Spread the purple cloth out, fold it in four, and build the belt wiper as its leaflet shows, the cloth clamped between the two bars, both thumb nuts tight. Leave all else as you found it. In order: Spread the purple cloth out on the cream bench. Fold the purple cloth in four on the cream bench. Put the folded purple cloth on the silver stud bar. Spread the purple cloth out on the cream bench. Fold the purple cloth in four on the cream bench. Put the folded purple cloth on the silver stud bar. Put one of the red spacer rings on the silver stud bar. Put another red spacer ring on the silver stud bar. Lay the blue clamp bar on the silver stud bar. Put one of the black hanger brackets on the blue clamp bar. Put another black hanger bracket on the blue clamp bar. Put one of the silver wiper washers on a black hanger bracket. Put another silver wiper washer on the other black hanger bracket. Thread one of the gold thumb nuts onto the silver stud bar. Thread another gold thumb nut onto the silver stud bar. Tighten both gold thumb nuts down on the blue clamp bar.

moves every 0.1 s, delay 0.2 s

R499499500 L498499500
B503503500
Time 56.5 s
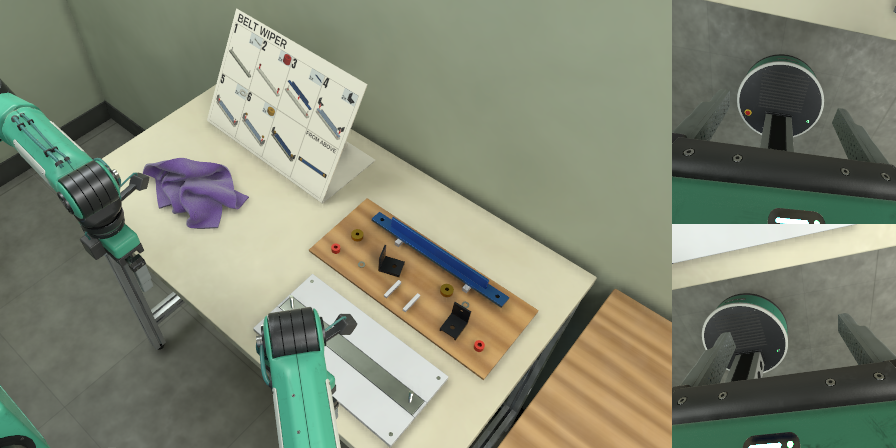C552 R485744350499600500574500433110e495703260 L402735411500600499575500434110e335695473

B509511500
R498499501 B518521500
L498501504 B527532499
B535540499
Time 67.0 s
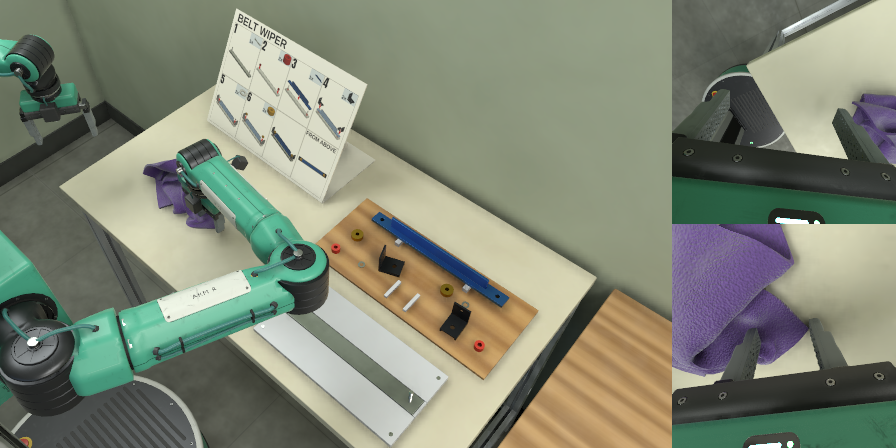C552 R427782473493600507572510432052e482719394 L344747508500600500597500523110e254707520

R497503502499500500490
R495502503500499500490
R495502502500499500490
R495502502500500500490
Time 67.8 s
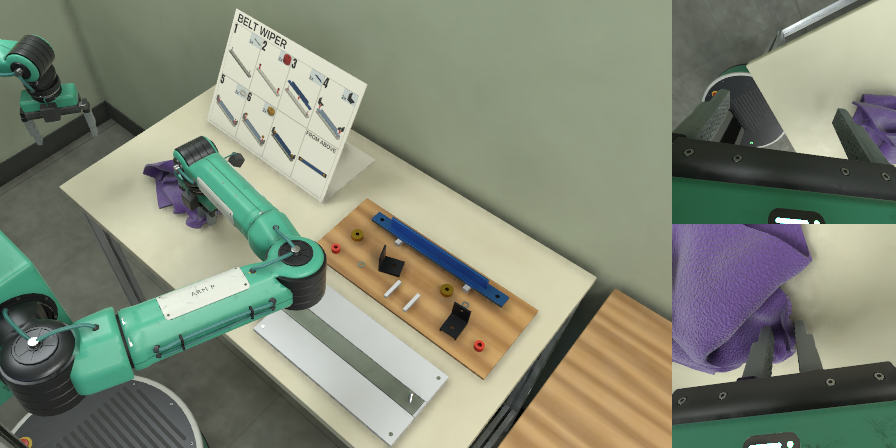C552 R424781476492599507573511432019e480719397 L344747508500600500597500523110e254707520

R499502499500500500493
R500502498499500500495
R500502498499500499500
hold
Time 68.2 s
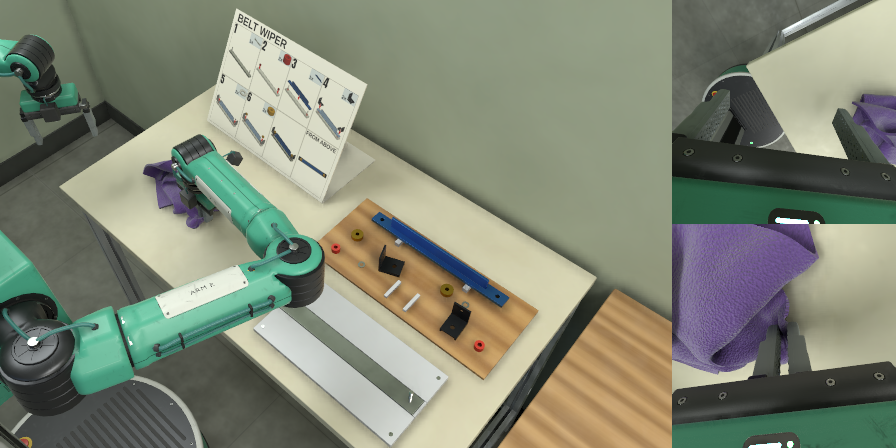C552 R423781477493599508572511432008e480719397 L344747508500600500597500523110e254707520

hold
R499491500499501499500
R497478502498503499500
R494461504498504498500
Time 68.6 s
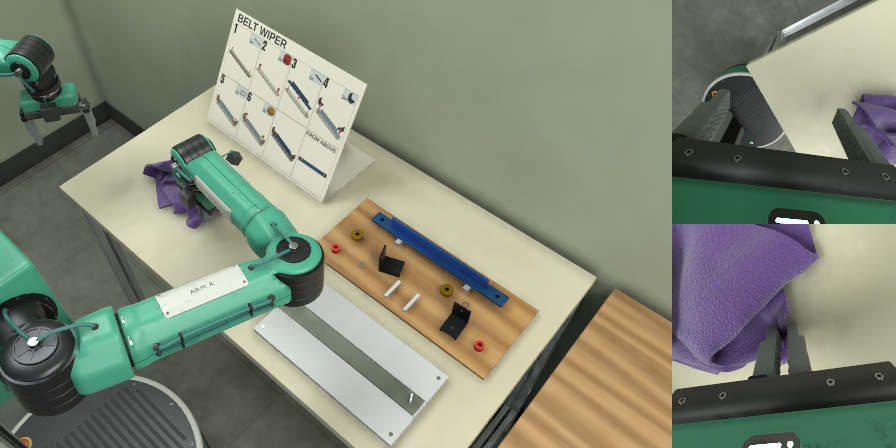C552 R423781477493600507572510432008e480718398 L344747508500600500597500523110e254707520

R493447505497506497500e493466516
R491437507497507497500
R489432510497508498500
R487433511497509498500
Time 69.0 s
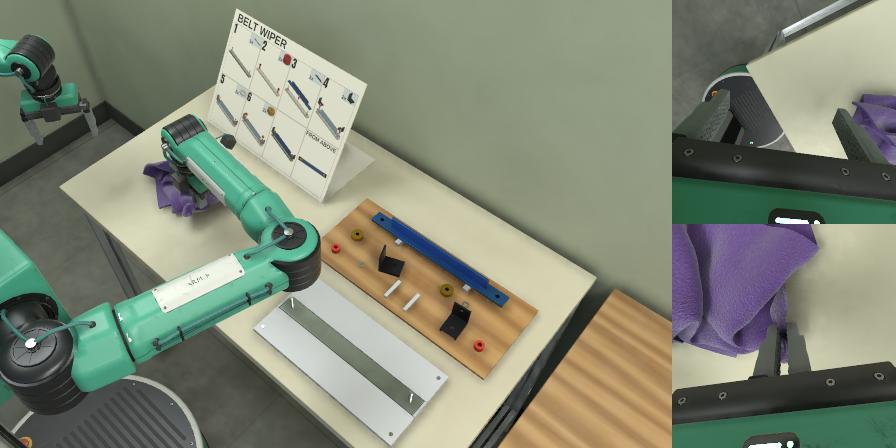C552 R421764479497600504568505426008e477706404 L344747508500600500597500523110e254706520

R485433513497510498500
R482434515498511499500
R480434517499512500500
R480435518500513500500
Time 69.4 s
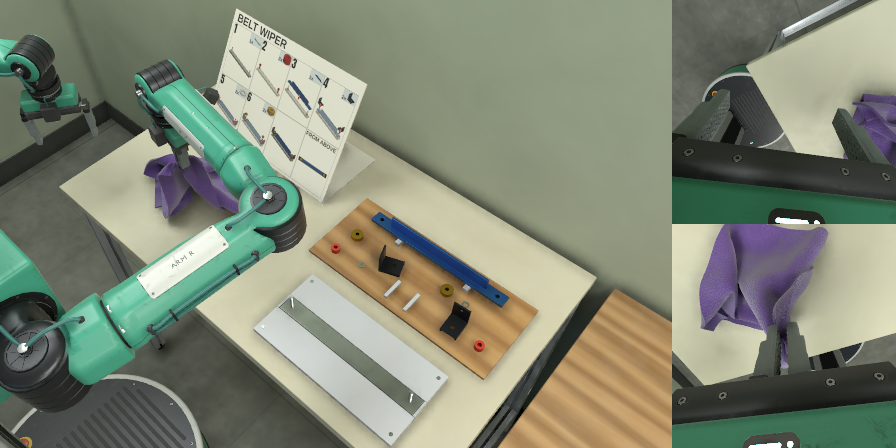C552 R415736484500600501557501418008e468690412 L344747508500600500597500523110e254706520

R480436518500513500500e466453516
R479436519500513499500e461448513
R480436518500513499500e458453512 L500499498
R482443515501513500500e460458508
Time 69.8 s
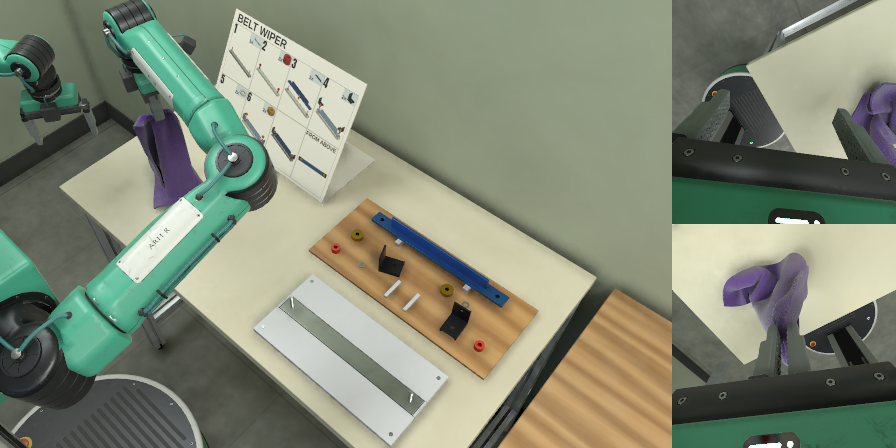C552 R406709492500600500542500409008e455671418 L344747508500600500597500523110e254706520

R489456509501512500500e468467503
R503489495501508500500e497488494
R517523481e526509486
R529541471
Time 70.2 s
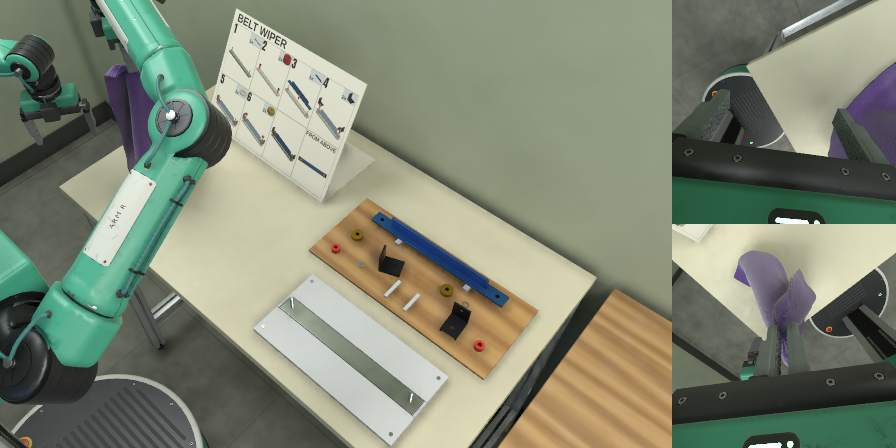C552 R400688498500600500526500403008e444658419 L344747508500600500597500523110e255706520

R532542468500501500500
R532538465
R533534463 L500499498500500500460
R536532462 L508500494500500499460
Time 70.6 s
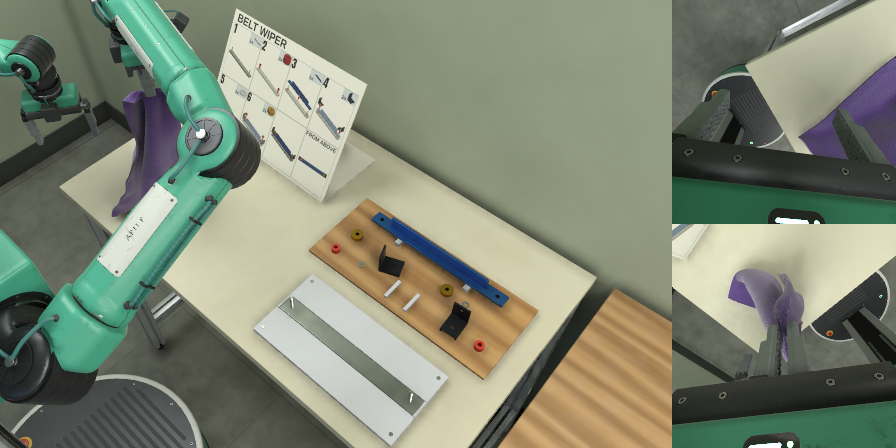C552 R411704487500600501524501403008e462666408 L345747508500600500597500523110e254706520

R539532461e535520460 L518501489500500499460
R540532461e532520458 L530503482501500498478
R540532460e529520456 L539504477501500498500
R539532461500500500500e526521455 L545505474501500497500
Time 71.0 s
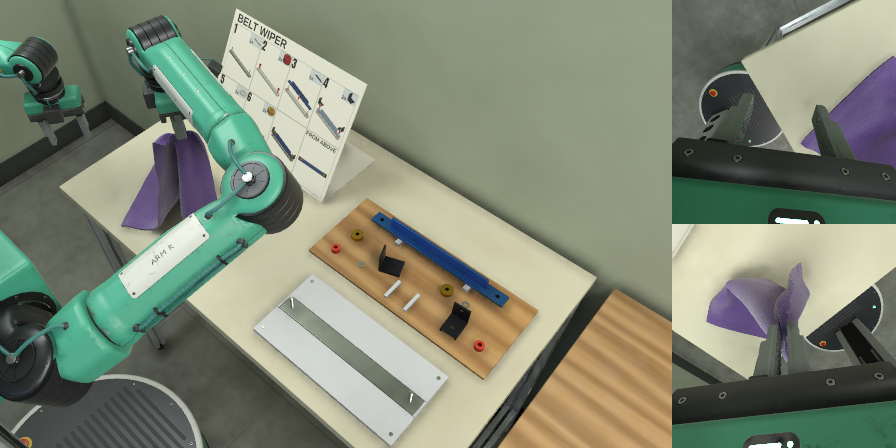C552 R427718472500600501524501403008e477674392 L349748506501600500597499523052e262706524

R538532461e523522455 L547505474500500497500
R536530463e519522457 L547505473500500497500
R533527465e515520459 L546505473501500497500
R527522472e510516467 L545505474501500496500
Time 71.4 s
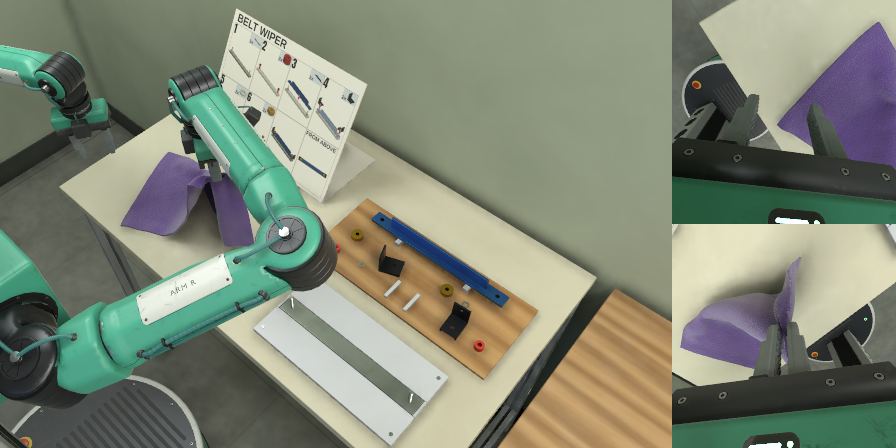C552 R443732457500600501524501403008e487683373 L368750496504600501597496523052e284707530

R519515480 L541505476
R509507490 L532504481500500497500
L522503487
L510500493
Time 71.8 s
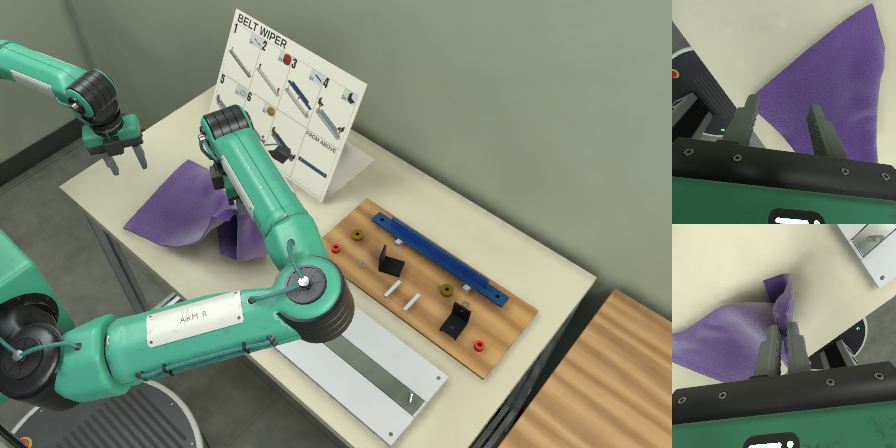C552 R454741447500600501524501403008e491688362 L387753487508600502597492524052e305708531

hold
hold
hold
hold
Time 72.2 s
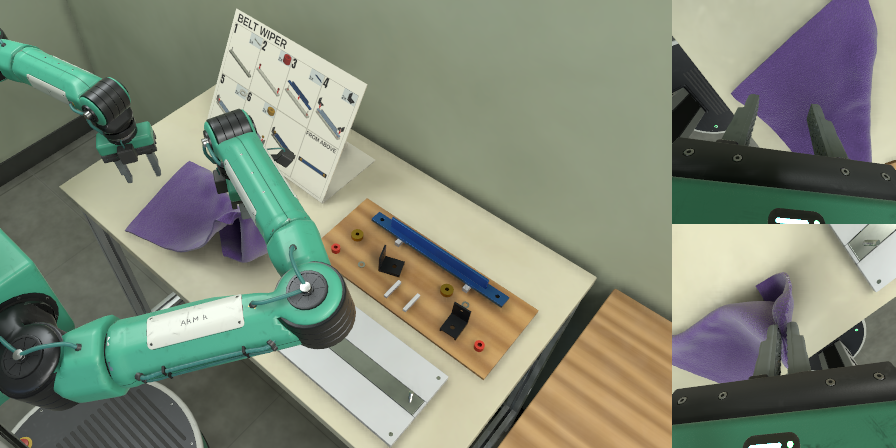C552 R454741446500600501524501403008e491688362 L391753485509600502597491524052e308708531

hold
hold
R499498499
hold
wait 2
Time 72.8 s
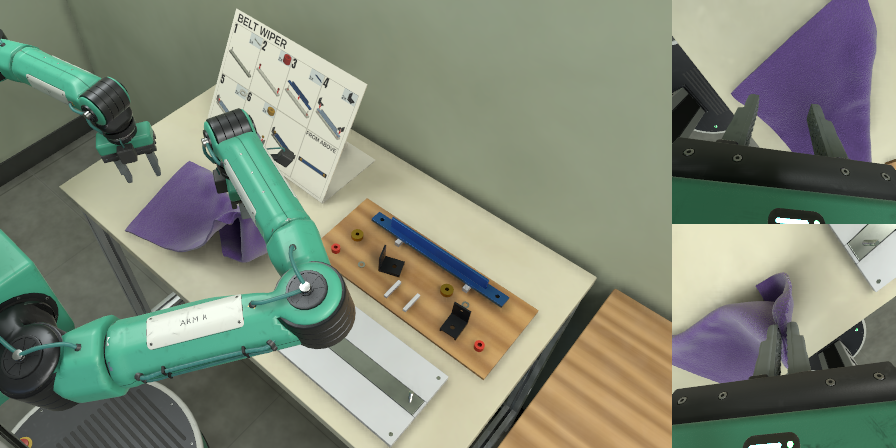C552 R454741446500600501524501403008e491688362 L391753485509600502597491523052e308708531

hold
L494505494500499500500
L489512487500497500500
L484520479500496500500
L482525475500495500500
L482529475500495500500
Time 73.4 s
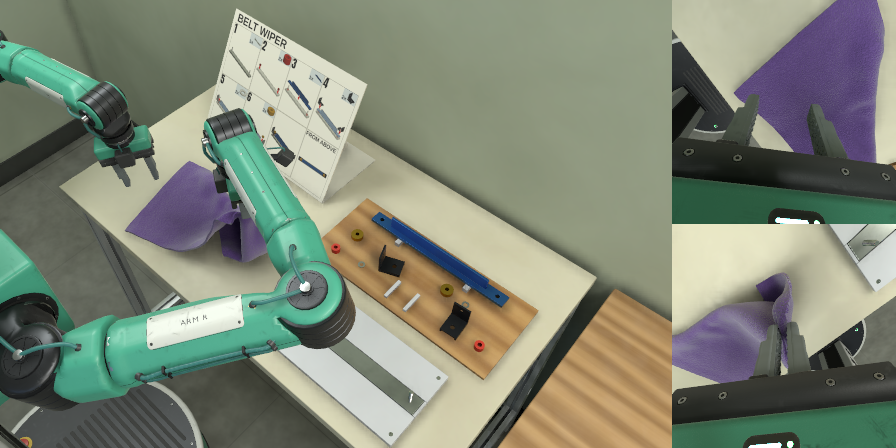C552 R454741446500600501524501403008e491688362 L389756481509600502596491526052e308711531

L484529478500495500500
R499499500 L489530485
L494531492
L497527497
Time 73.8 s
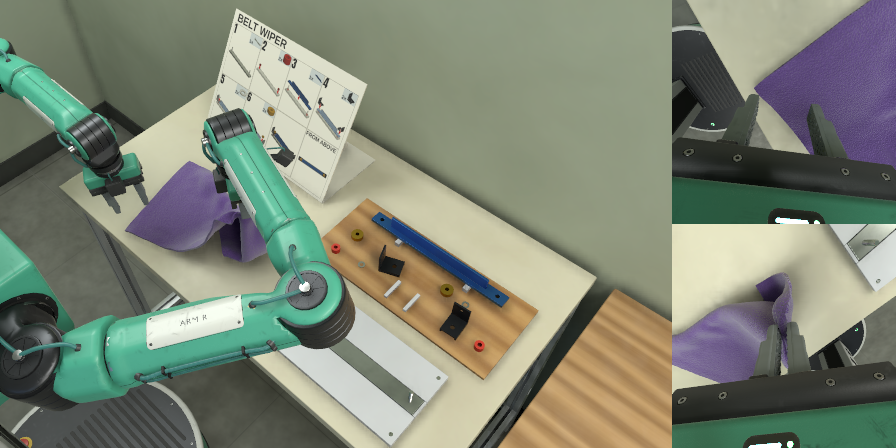C552 R454741446500600501524501403008e491688362 L382769472509600503594491533052e308718531

L499521498
L499517499
L499513499
L499508500
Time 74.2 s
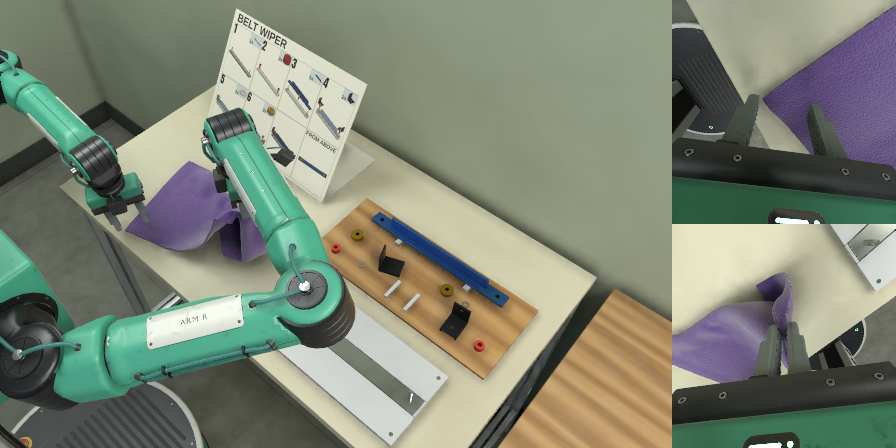C552 R454741447500600501524501403008e491688362 L381779471508600503594491533052e308724530

hold
hold
hold
L499502499500499499500
